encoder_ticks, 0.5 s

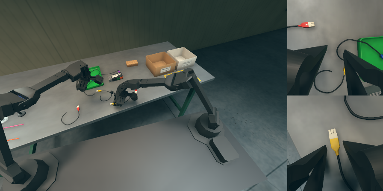R joints 54 40 73 19 42 143, 379 47 12, 9 49 -87, 99 -17 0, 30. L joints 39 29 69 -21 87 -60, 477 227 110, 15 33 -93, 97 -21 9, 30. Camera -132 -20 653, 63 -17 -76, -26 -96 0
2664,2501,2873,2264,2526,3672,30,2490,2382,2833,1810,3043,1360,30

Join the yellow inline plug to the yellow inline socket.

2661,2507,2863,2268,2529,3673,3,2490,2380,2836,1809,3040,1360,30
